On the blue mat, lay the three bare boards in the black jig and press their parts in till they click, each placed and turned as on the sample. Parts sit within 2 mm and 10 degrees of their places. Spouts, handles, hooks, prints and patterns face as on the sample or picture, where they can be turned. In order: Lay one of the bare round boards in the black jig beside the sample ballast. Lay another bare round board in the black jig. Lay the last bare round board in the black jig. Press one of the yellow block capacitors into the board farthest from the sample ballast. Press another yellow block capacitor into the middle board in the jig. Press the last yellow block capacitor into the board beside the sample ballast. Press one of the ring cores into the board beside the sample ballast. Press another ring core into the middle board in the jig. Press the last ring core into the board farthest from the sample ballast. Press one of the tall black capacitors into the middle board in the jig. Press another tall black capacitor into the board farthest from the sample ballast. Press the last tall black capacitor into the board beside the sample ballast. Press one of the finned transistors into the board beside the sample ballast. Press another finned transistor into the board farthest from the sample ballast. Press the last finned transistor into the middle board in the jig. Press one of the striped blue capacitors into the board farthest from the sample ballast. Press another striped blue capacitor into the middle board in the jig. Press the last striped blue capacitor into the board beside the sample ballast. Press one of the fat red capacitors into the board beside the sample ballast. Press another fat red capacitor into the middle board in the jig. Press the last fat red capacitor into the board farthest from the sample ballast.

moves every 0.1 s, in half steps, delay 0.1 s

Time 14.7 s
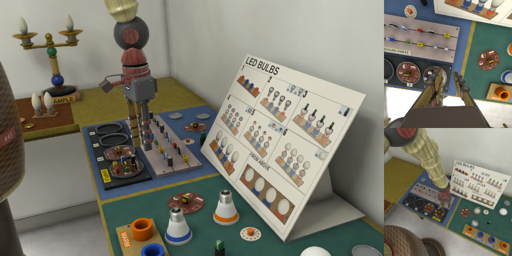C523 R463599464500600501554501416030e429430460

R583498387498478498500
R580500393498480498500
R573504402498482498500
R557518427498488498500
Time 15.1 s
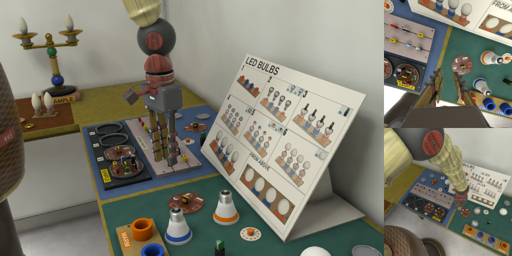C523 R480599442500600501566501425030e434434444

R534538451498492498500
R514554479
R503556492
R498544500
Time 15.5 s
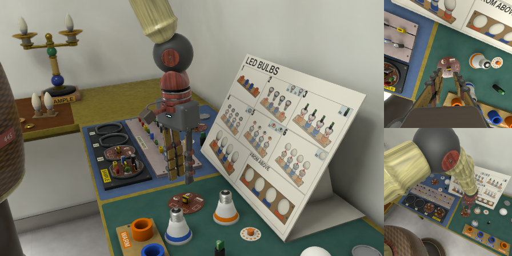C523 R487608434500600500569500428030e439443437

R496524500
R498508498
hold
hold
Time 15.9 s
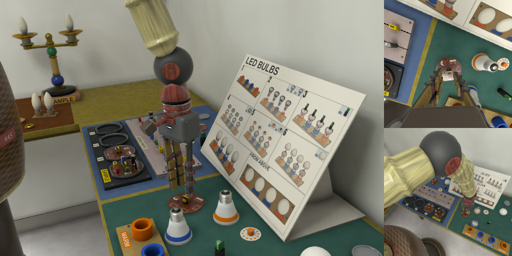C523 R487613434500600500569500428030e441448437

hold
R500502500500494500500
R502510498500490500500
R502524498500488500500
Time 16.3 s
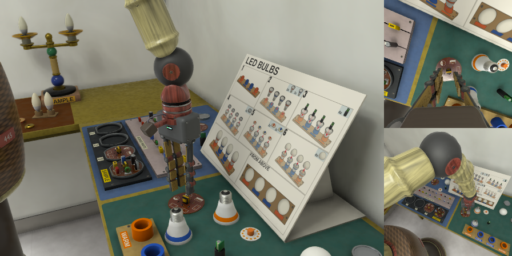C523 R487614434500600500571500430030e441449437

R502532496500488500500
R500530498
R500518498500496500470
R498508498
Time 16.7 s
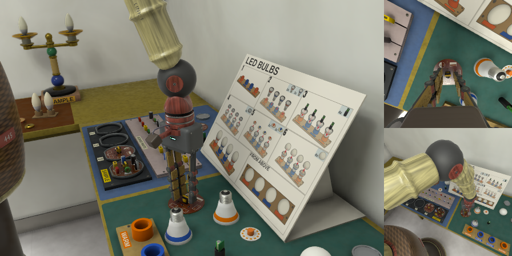C523 R488620433500600500575500434030e443454437

hold
hold
hold
hold
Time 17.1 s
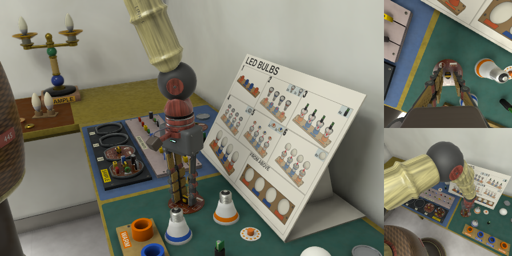C523 R488621433500600500576500435026e444456437

hold
hold
hold
hold
